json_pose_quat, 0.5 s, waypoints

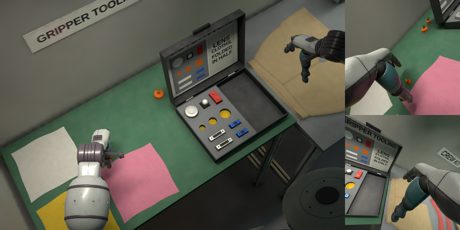R 705 -201 328, 0 0 -100, 100 0 0, 119, tips 21 -14 152, 30 130 154, 6 130 155. L 686 571 75, 0 0 -100, -99 13 0, 71, tips 22 5 154, 22 -120 155, 8 -54 93. Base. Camera -17 433 1490, 48 -10 -87, -27 -96 -4
{"right": {"position": [0.705, -0.201, 0.328], "rotation": [0.000, -0.707, -0.707, 0.000], "gripper": 0.119, "thumb": [0.021, -0.014, 0.152], "index": [0.030, 0.130, 0.154], "middle": [0.006, 0.130, 0.155]}, "left": {"position": [0.686, 0.571, 0.075], "rotation": [0.002, 0.659, -0.752, 0.001], "gripper": 0.071, "thumb": [0.022, 0.005, 0.154], "index": [0.022, -0.120, 0.155], "middle": [0.008, -0.054, 0.093]}, "base": [0.000, 0.000, 0.000]}

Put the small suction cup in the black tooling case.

{"left": {"position": [0.687, 0.573, 0.059], "gripper": 0.044, "thumb": [0.022, -0.014, 0.153], "index": [0.022, -0.100, 0.154]}}
